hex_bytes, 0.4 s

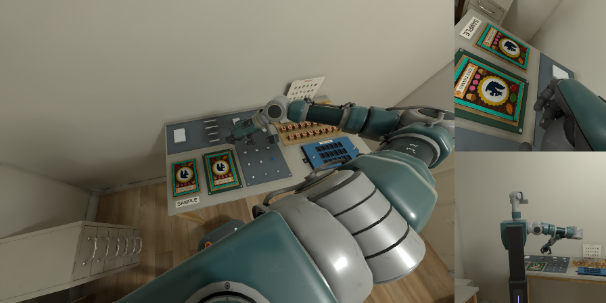R 56 548 343, 0 100 0, -100 0 2, 29, tips 16 16 107, 16 77 107, 6 44 74, -10 41 66, -21 39 60. Base. Head -28 60. Camera 666, 0 87 49, 100 0 0

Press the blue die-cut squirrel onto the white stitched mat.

done
